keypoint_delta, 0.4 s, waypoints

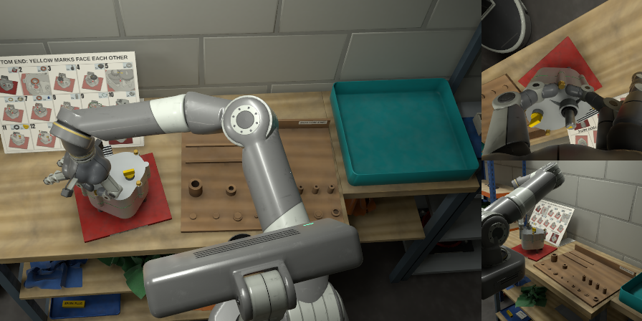R -323 1274 721, 0 100 0, -92 0 40, 11, tips 0 -18 158, 30 124 158, 0 16 160, -30 123 158. Base. Camera 1441, 4 84 54, 100 -4 0

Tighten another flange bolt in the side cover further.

R500500500505500500494500498t500499500i500501499m500500500r500501499
